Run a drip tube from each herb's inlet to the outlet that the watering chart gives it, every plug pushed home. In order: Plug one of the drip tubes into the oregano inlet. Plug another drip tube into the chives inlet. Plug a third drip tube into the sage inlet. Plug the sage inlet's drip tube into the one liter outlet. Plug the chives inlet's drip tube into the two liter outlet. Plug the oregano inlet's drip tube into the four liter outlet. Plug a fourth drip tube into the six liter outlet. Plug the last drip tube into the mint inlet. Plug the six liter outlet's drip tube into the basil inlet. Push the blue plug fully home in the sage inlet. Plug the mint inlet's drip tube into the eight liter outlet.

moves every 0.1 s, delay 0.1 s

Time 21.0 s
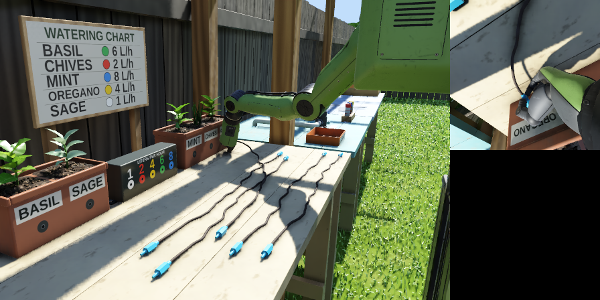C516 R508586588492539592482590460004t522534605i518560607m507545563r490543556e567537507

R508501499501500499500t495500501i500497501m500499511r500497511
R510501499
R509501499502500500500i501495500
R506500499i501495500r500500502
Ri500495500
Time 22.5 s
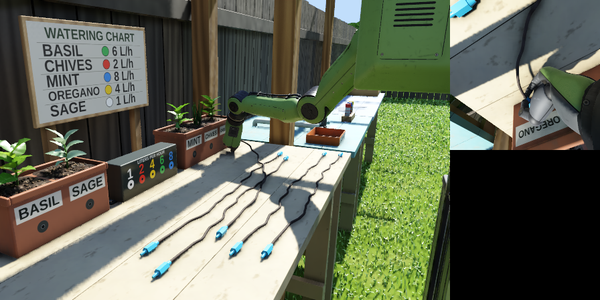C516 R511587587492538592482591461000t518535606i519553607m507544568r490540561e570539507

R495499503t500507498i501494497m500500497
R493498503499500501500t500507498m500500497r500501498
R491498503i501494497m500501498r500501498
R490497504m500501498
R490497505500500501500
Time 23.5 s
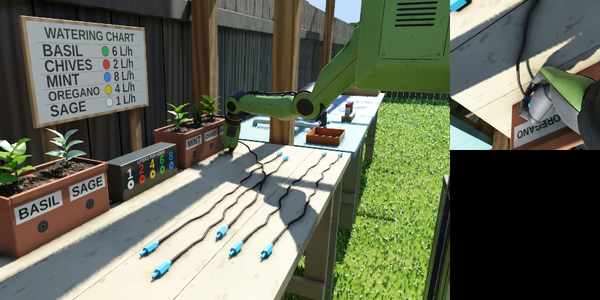C516 R509587588493540591482590460000t519536606i519553606m507545562r490542556e567537508

R496498501500500500500t499505498i501496498m500500501r500501500
R499500500t499500499i500502500m500498503r500500504
R499500500t498494501i498510501m499499507r500498508
R500500500500501500500t498492502i498514501m499497508r500499507
Rt498492502i498514501m500499506r500499506
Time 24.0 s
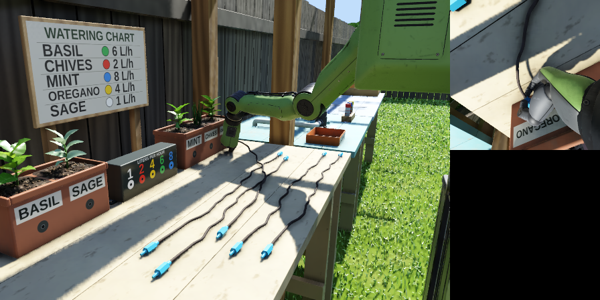C516 R509587588492539592482590460003t518532606i519557607m506543568r490541562e567537508

R503502499t499498500m500500502r500499503
R508500495500504501500t500499499i499511501m500501502r500500502
R514497489500508503500i498510501r500500502
R519493485500512506500i499508501m500501503r500500501
R522489484501514508500
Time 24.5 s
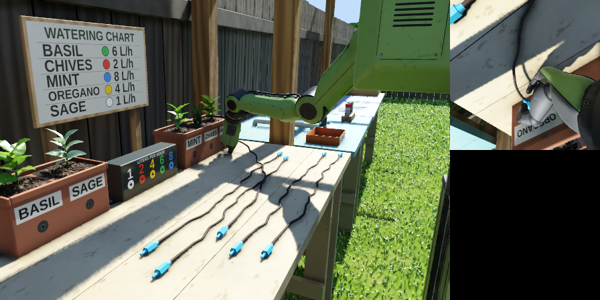C516 R510586586496540592477589461014t517527606i517569607m506543573r490540566e570539507

R522487485501515510500i500498500
R519489486501516511500i501495500
R517490488500516511500i501495500
R515491490500515511500
R515492492500515511500
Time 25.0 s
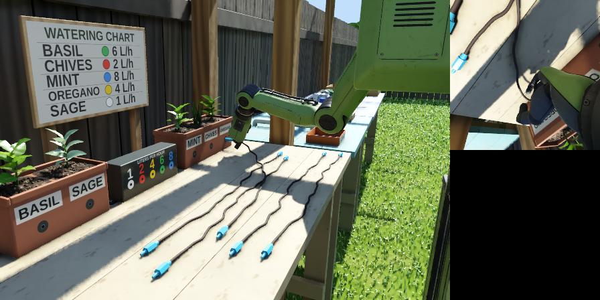C516 R522580577516540590450582472014t517527606i517568608m506544575r490540567e583546504

R516492492500515511500i500499500
R515492493500515512500
R515493493500515512500
R515495494500515512500
R515495495500515512500
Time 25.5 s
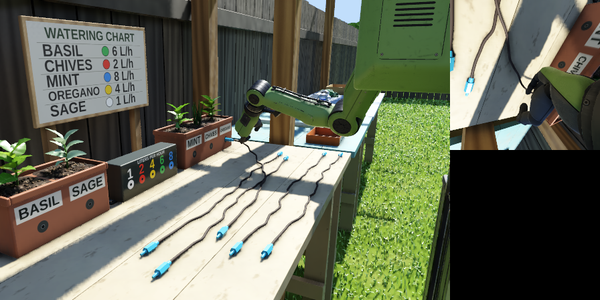C516 R530576573531545584428569489013t517527606i518567608m506544575r490540567e593548504

R515495495500515512500
R515495495500515512500
R515495495500514512500
R515496496500514512500
R516497496500514513500
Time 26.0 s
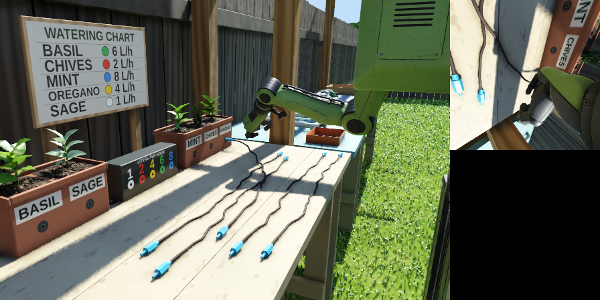C516 R539574570541553574414551511013t517527606i518567608m506544575r490540567e603547505

R516498497500514513500
R516498497500514513500
R517499497500514513500
R518501498500514514500
R518503498500513514500
